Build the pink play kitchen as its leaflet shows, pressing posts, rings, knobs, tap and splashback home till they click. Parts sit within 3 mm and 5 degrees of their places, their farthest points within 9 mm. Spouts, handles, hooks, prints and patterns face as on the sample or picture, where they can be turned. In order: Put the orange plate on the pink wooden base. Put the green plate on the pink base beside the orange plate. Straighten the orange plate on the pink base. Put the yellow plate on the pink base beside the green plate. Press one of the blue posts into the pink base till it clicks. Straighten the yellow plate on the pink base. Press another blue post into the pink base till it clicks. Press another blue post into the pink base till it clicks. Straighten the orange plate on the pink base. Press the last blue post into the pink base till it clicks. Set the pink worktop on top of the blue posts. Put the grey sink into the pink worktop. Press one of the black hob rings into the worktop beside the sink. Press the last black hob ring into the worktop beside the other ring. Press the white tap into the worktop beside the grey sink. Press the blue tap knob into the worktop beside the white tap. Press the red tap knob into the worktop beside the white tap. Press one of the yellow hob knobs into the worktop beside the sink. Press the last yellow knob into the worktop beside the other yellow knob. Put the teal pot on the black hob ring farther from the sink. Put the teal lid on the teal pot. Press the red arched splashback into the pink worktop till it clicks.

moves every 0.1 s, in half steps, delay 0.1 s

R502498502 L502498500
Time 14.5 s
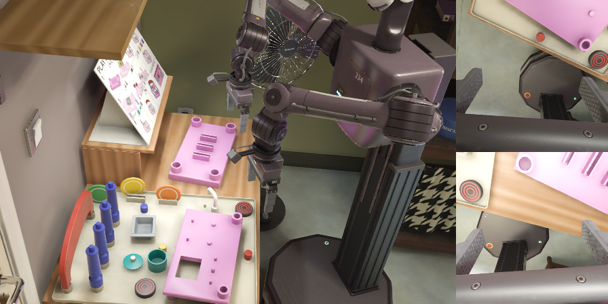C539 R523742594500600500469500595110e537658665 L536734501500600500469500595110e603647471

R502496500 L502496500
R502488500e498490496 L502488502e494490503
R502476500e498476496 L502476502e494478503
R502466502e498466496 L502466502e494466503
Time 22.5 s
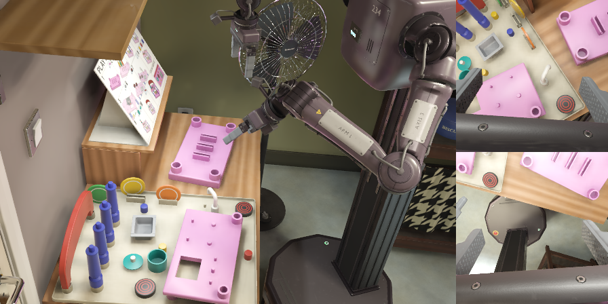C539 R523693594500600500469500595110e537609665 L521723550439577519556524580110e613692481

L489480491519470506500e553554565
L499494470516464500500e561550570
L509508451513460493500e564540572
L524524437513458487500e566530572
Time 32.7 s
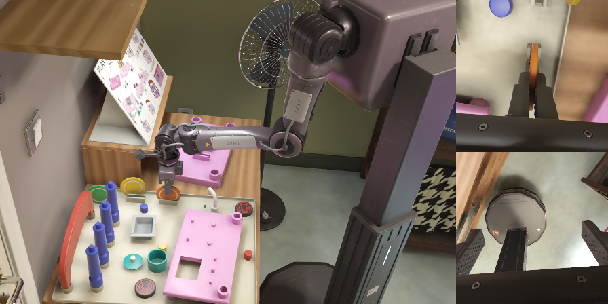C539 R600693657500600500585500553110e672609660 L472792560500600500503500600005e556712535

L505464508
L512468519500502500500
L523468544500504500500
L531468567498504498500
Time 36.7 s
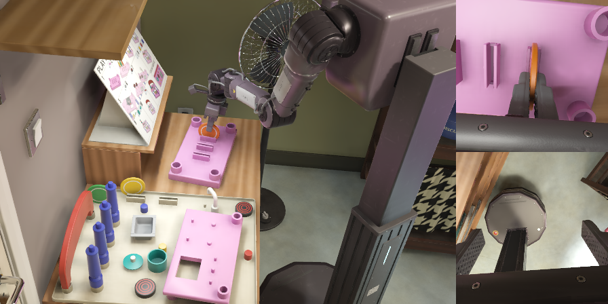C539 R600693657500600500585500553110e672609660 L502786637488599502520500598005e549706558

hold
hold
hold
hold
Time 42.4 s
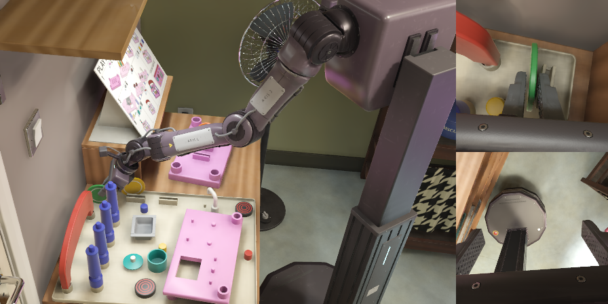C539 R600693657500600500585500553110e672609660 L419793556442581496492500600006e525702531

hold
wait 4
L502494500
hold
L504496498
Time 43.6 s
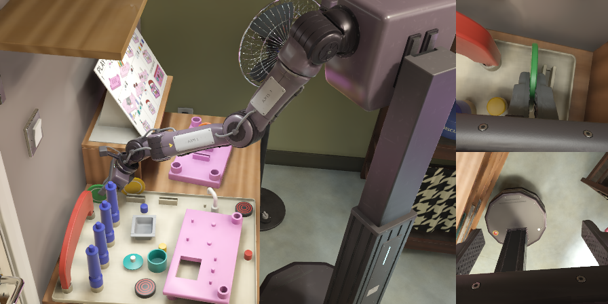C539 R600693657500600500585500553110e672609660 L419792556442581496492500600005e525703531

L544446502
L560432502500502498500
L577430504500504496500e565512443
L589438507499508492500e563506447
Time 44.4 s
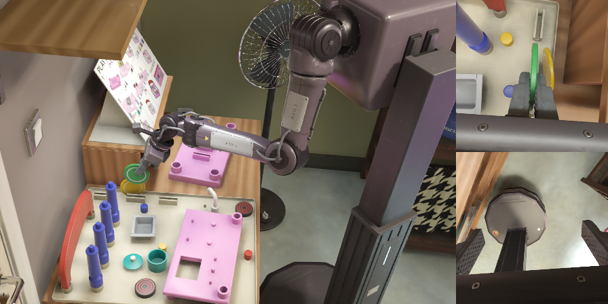C539 R600693657500600500585500553110e672609660 L451771559451587501501500600005e552708512

L603500546498514478500
L598502558498512478500
L589504567498510478500
L580504576498510478500
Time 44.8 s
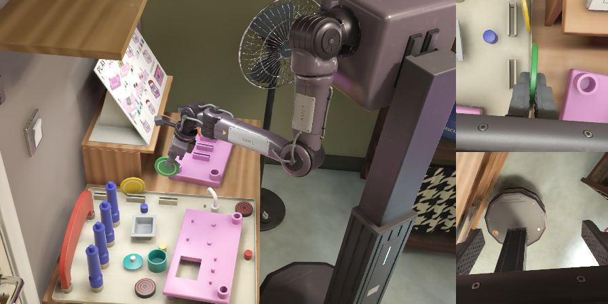C539 R600693657500600500585500553110e672609660 L473771570467594503511500599005e562709512

L573504583498508478500
L565504588498506478500
L555504591498506480500
L548506596498506482500
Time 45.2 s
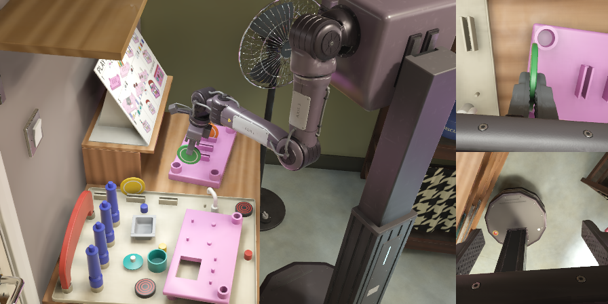C539 R600693657500600500585500553110e672609660 L487772587480598503516500599005e561711520

L540506598498504484500
L534506597498502484500
L527506592499502486500
L523504584499502488500
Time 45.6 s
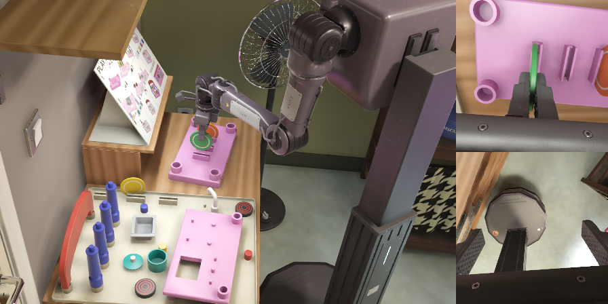C539 R600693657500600500585500553110e672609660 L496774611495600501519500598005e555711536

L516502563499502492500
L510500537500502496500
L504500516
hold
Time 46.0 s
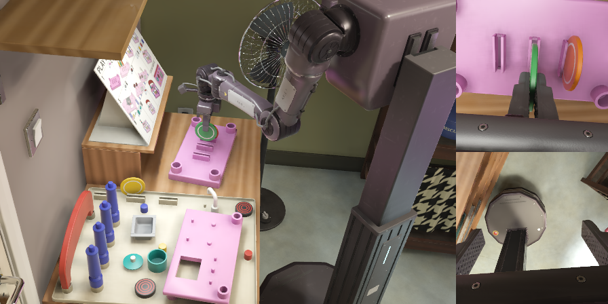C539 R600693658500600500585500553110e672609660 L499775624500600500520500598005e551709548

hold
hold
hold
hold
hold
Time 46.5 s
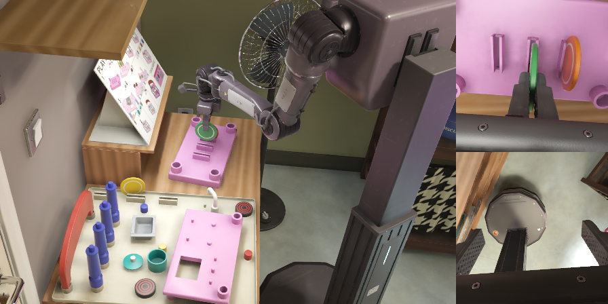C539 R600693657500600500585500553110e672609660 L499775624500600500520500598005e551709549

L500500496
hold
L500500496
hold
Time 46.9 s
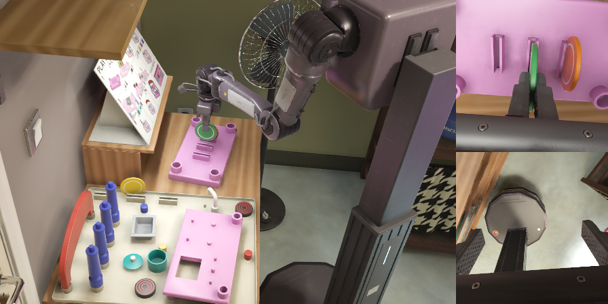C539 R600693657500600500585500553110e672609660 L499775624500600500520500598005e551709549

hold
L500510498
L500520498
L502526498
L502528498
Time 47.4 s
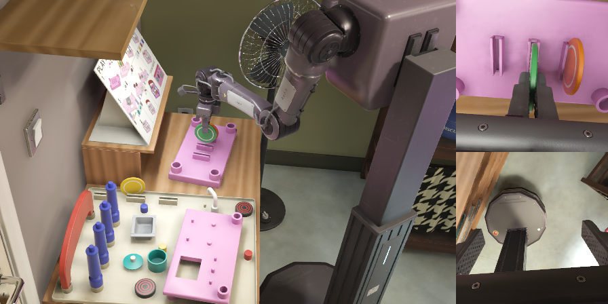C539 R600693657500600500585500553110e672609660 L499778623500600500520500598005e550709549

L502528498
L500524498
L500518498
L500512498
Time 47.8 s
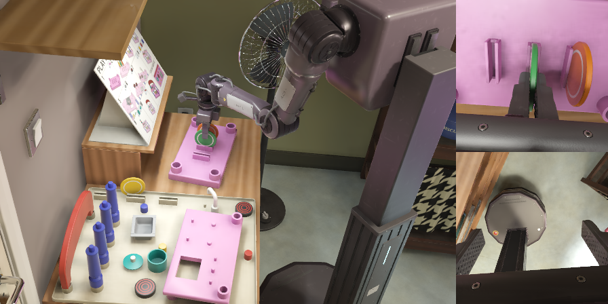C539 R600693657500600500585500553110e672609660 L499784623500600500520500598005e550709551

hold
L502500498
L502500498
hold
L502500498500500500510
L502500498500500500506
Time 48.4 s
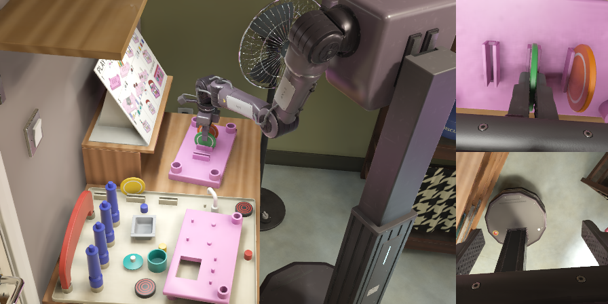C539 R600693657500600500585500553110e672609660 L499786623500600500520500598005e550708551

hold
hold
L500498498
hold
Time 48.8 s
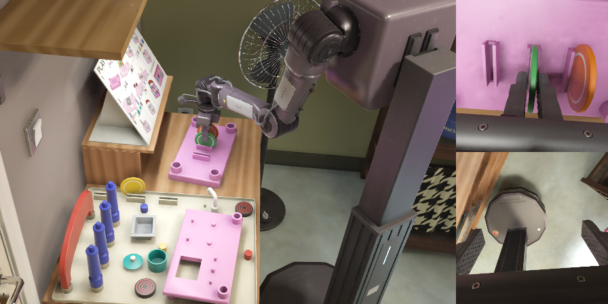C539 R600693657500600500585500553110e672609660 L499786623500600500520500598011e550709551

L500496498
L500484498
L500470498
L500456498
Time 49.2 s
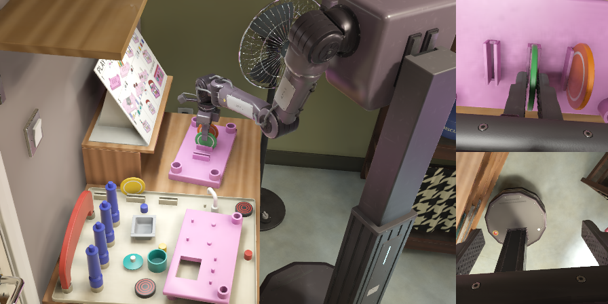C539 R600693657500600500585500553110e672609660 L499784624500600500520500598011e550709551

L502448500500500500515
L505458512
L507476527
L507490546
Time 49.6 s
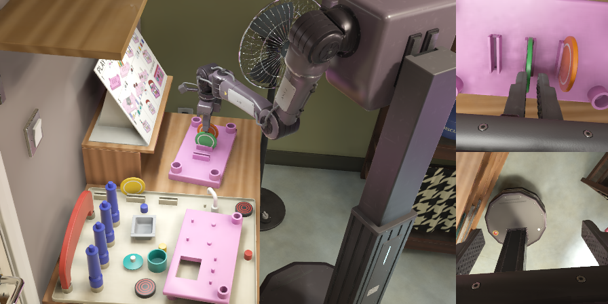C539 R600693657500600500585500553110e672609660 L500775625500600500520500598011e550709550

L508498556
L507502546
L505504528
L501512512
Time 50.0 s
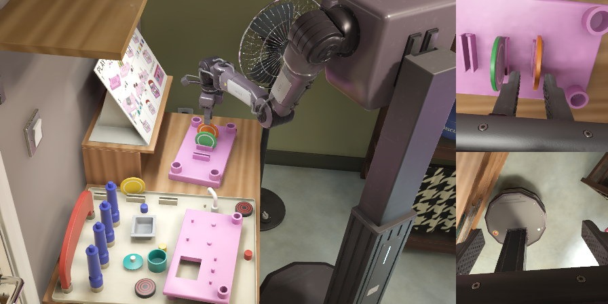C539 R600693658500600500585500553110e672609660 L501775636500600500520500598026e547706558

L502520502
L502530496
L500536496
L500532498
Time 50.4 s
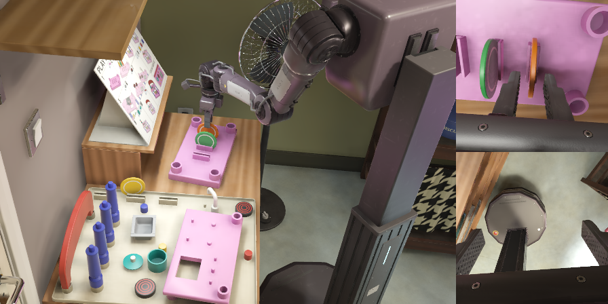C539 R600693657500600500585500553110e673609660 L501781637500600500520500598026e546705560

L500522500
L502510498
hold
L502498496
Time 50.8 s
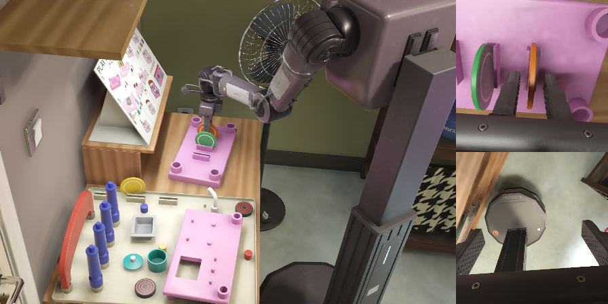C539 R600693658500600500585500553110e672609660 L501785637500600500520500598026e546704562

hold
L500498498500500500474
hold
hold
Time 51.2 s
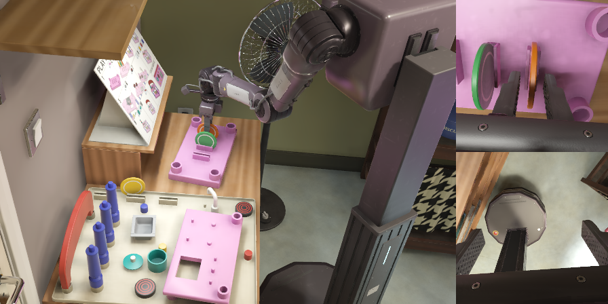C539 R600693657500600500585500553110e672609660 L501785637500600500520500598026e546704562

hold
hold
hold
hold
L504498496501500506500
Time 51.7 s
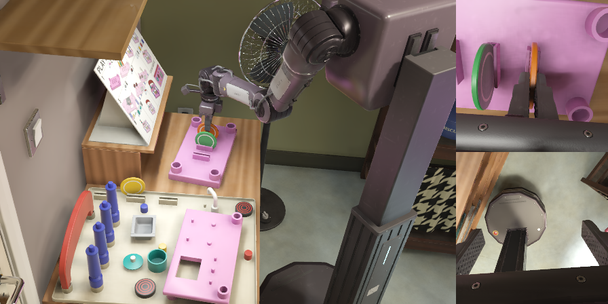C539 R600693657500600500585500553110e672609660 L501785637500600500520500598005e546704562

L508498495503500510500
L508500497
L504502498
L500502498500500500500
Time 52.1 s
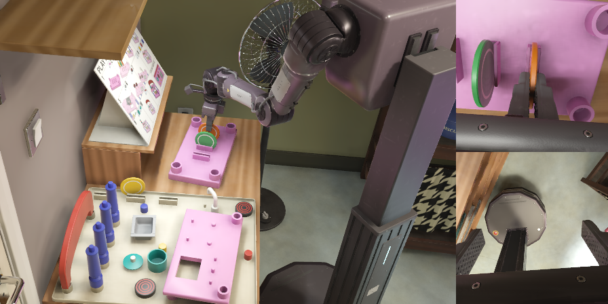C539 R600693657500600500585500553110e672609660 L502785637495600501520500598005e547705559

hold
hold
L500500498
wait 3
L500498498
hold
hold
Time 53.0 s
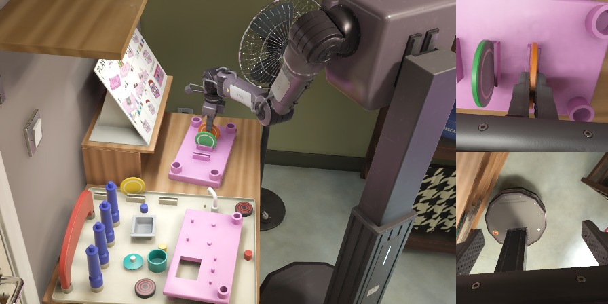C539 R600693657500600500585500553110e672609660 L502785637496600501521500598005e547705560

hold
L502498498500500500510
L502498498500500500506
hold
L500498498
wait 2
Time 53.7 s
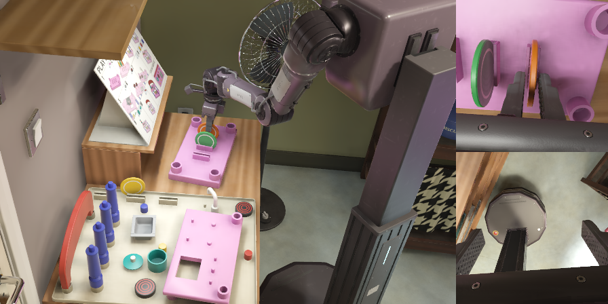C539 R600693657500600500585500553110e672609660 L502785637495600501520500598014e547705560

L500496496
L500482496
L500468498
L502458498
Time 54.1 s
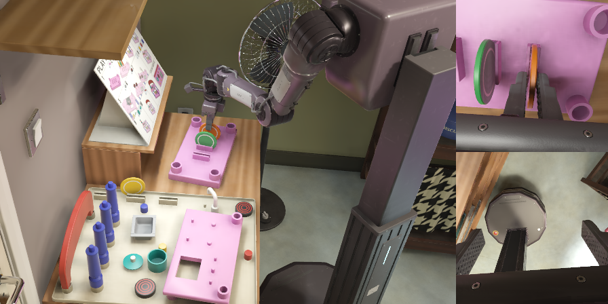C539 R600693657500600500585500553110e672609660 L502782637495600501520500598011e547706559

L501458492
L497470474500498500500
L495482454500496498500
L491492431502494496500
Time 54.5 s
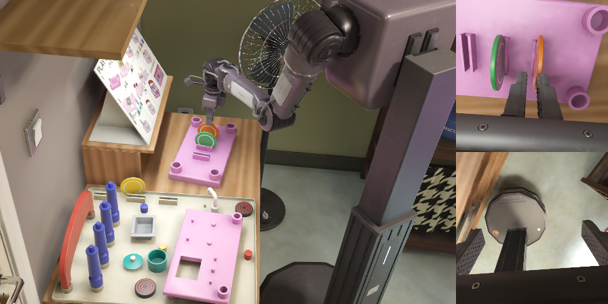C539 R600693658500600500585500553110e672609660 L502775634495600501519500598011e548707555

L487496411502492496500
L486502401502492496500
L484504399502492496500
L478506400501490494500
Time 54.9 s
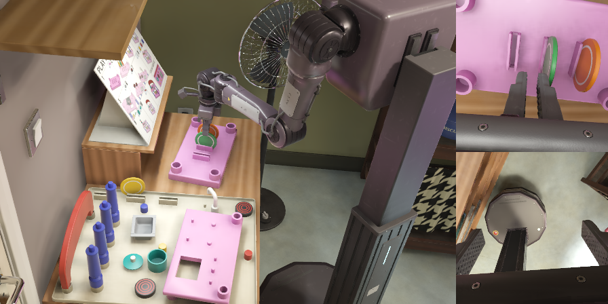C539 R600693657500600500585500553110e672609660 L499774617498600502515498599011e554711543

L470506401501490492540
L464506405501490492540
L459506408501488492540
L453506410503488494540
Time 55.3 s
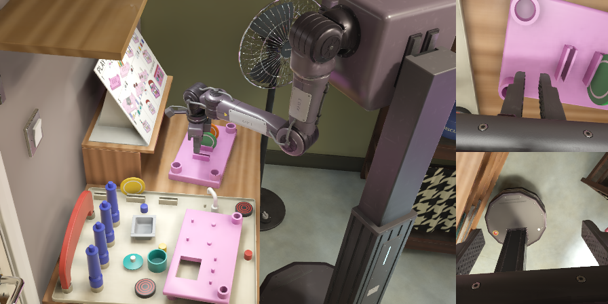C539 R600693657500600500585500553110e672609660 L492776593504600504506496600022e562711537

L447506415508488495500
L443506417510486497500
L438506420510486499500
L429504429510488503500
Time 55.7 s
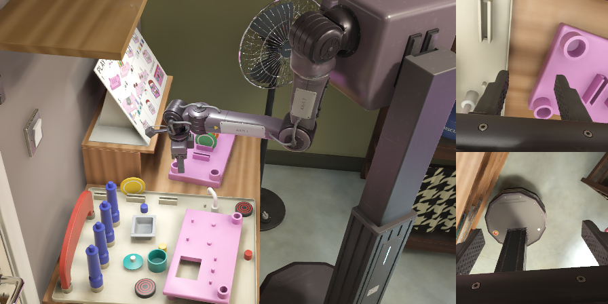C539 R600693657500600500585500553110e672609660 L480778574507599511495490599053e562711542

L418504440509488505500
L409502455509486507500
L402500468509486509500
L407500479507490509500
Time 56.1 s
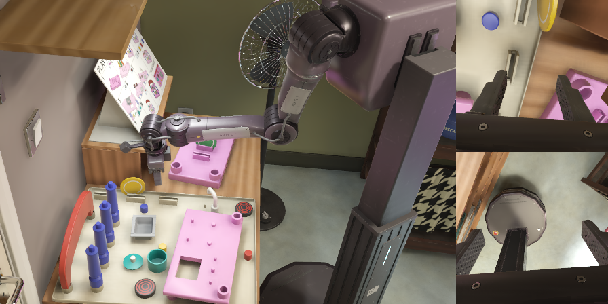C539 R600693657500600500585500553110e672609660 L461779563502598519486481597055e551710546

L418498488505492508500
L441498496503494506500
L464496500500496504500
L486496499
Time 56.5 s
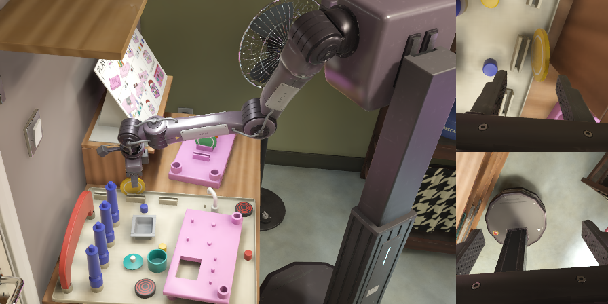C539 R600693657500600500585500553110e672609660 L445779561497597522482477596055e536706547

L500496498500498502500
hold
hold
hold
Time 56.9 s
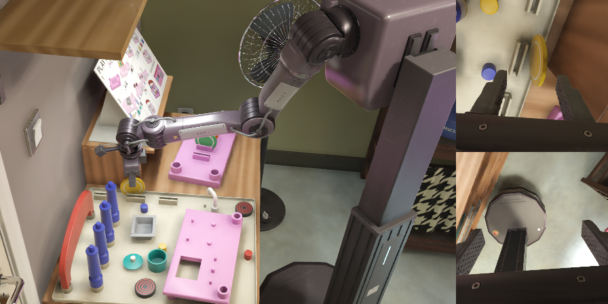C539 R600693657500600500585500553110e672609660 L443779561496597522481477596055e534705547

hold
hold
L504498500
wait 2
L502500500
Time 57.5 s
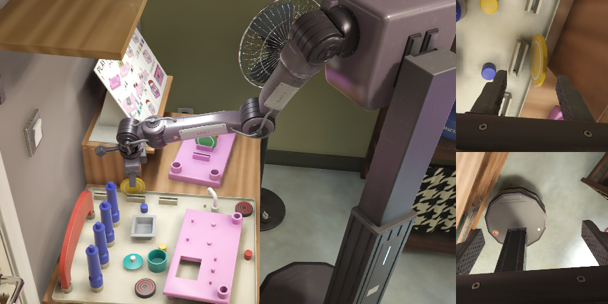C539 R600693657500600500585500553110e672609660 L444779561496597522481477596055e535705547

L500514504500502500500
L499528508
L499544510
L499552512
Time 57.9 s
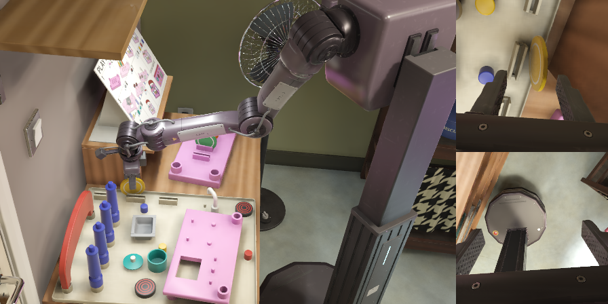C539 R600693657500600500585500553110e672609660 L443784562496597522482477596055e533705546

L499540510
L503524506
L502510502
hold
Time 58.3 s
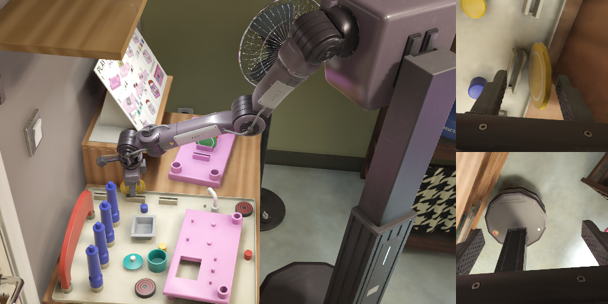C539 R600693657500600500585500553110e672609660 L443792564496597522482477596055e529703546

L504498500
L504498500500500500460
L502498500500500500460
L502498500500500500460
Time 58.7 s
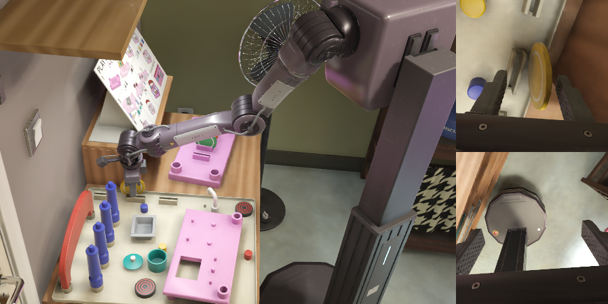C539 R600693657500600500585500553110e672609660 L443792564496597522482477596055e529703545

L502498500500500500460
L504496498500500500463
L502496498
hold
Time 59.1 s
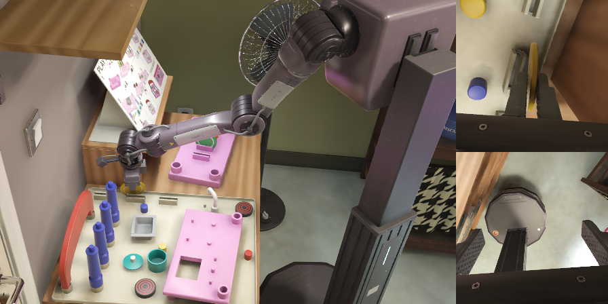C539 R600693657500600500585500553110e672609660 L443792564496597522482477596010e528703545

hold
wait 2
L502482500
L504466500
L512464499500502500500
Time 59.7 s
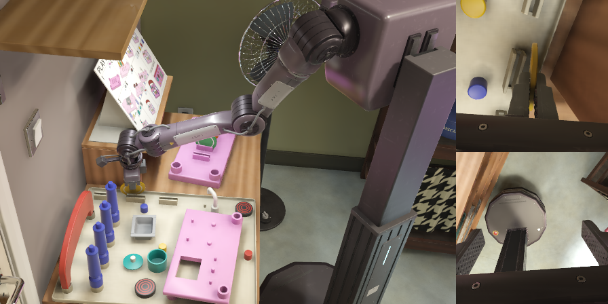C539 R600693657500600500585500553110e672609660 L443791564496597522482477596005e529703546

L526468497500504500500
L550468495498508498500
L574470495496512496500
L592472499494514497500
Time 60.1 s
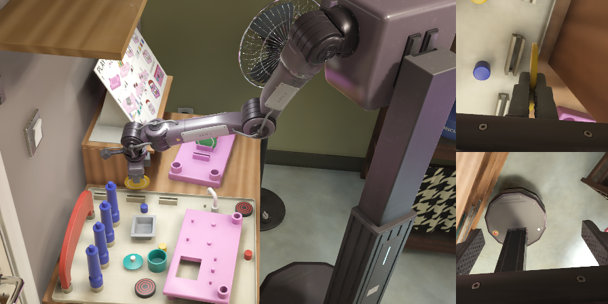C539 R600693657500600500585500553110e672609660 L446785564497597522484478596005e538706547

L601474506491516495500
L599478522489516495500
L589482543488516497500
L573486563488514499500
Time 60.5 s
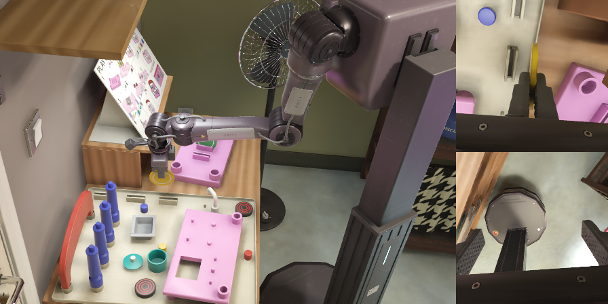C539 R600693657500600500585500553110e672609660 L466779564502599516494484599005e557711545

L560490576488514499500
L551494583490514501500
L549496588492514503500
L547496588494514503500
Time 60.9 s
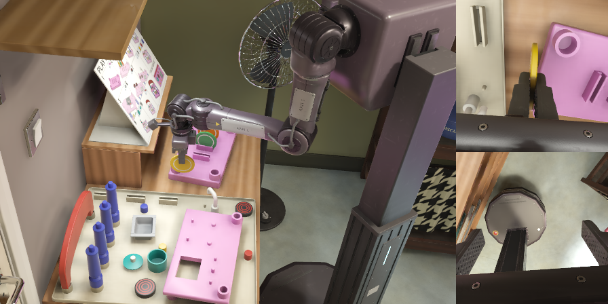C539 R600693657500600500585500553110e672609660 L483776582503600505506495600005e562711538

L545496588496514502500
L541496584498512502500
L536496575498510502500
L526498554498508502500
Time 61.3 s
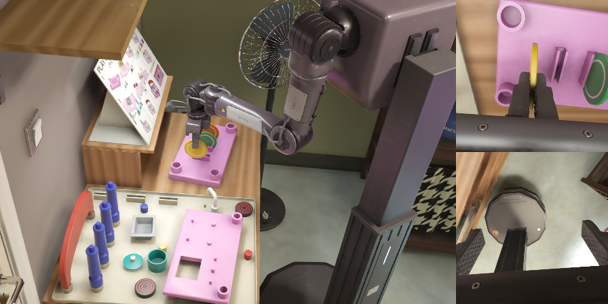C539 R600693657500600500585500553110e672609660 L493776601501600501517499599005e558711538

L515498533
L508498515
hold
L502498498500502500500
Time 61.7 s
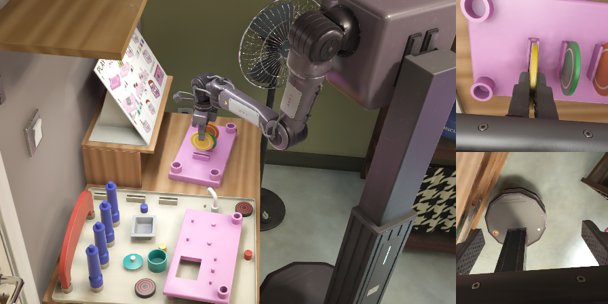C539 R600693657500600500585500553110e672609660 L496775610500600500520500598005e555711541

hold
L500500498
L500510498
L500520498
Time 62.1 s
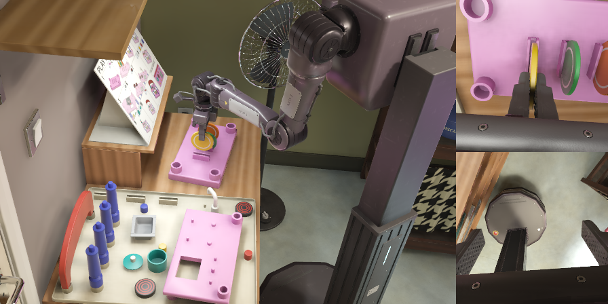C539 R600693657500600500585500553110e672609660 L496775610500600500521500598005e555711541

L502526498
L502528498
L500526498
L500524498
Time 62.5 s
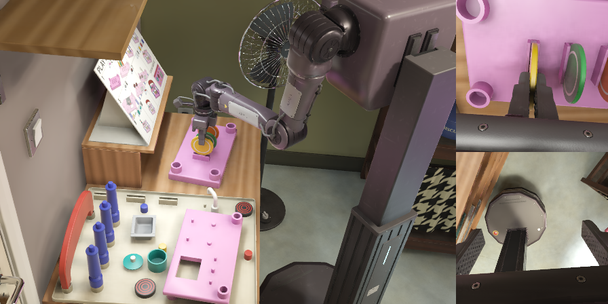C539 R600693657500600500585500553110e672609660 L497780610500600500521500598005e555711542

L500518498
L502512498
hold
L500500498
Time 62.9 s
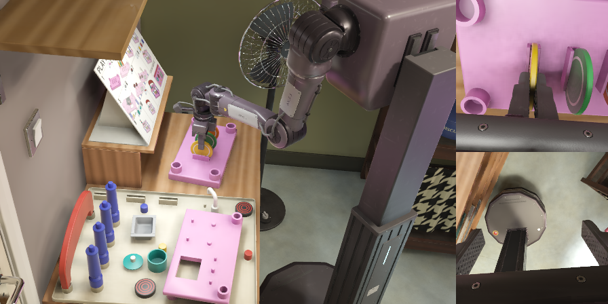C539 R600693657500600500585500553110e672609660 L496785610500600500521500598005e554711543

hold
hold
L500500498500500500510
L500500498500500500506
hold
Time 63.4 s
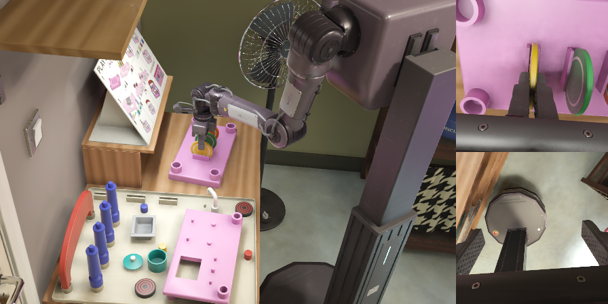C539 R600693657500600500585500553110e672609660 L496786610500600500521500598005e554711543

hold
hold
L502500498
L502496498
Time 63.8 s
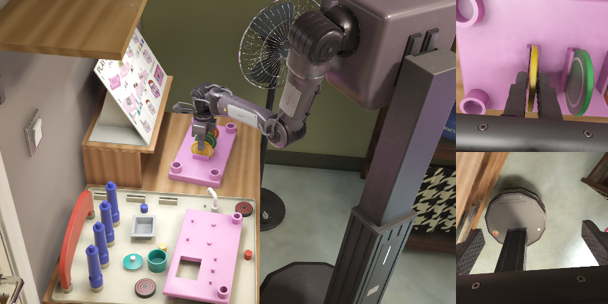C539 R600693657500600500585500553110e672609660 L496786610500600500521500598011e554711543

L502482498
L502466498
L500456498
L498456496500500500540
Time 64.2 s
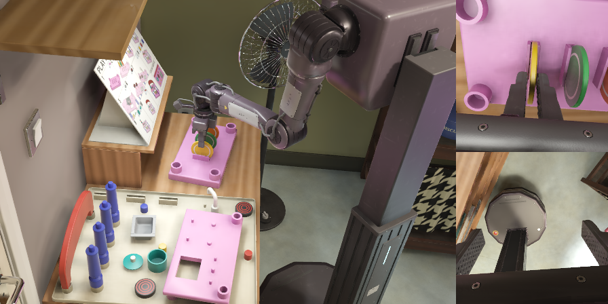C539 R600693657500600500585500553110e672609660 L497781610500600500521500598011e555711542

L492464483500498502540
L482476466502494504540
L468480443503490506540
L456480426501488506535
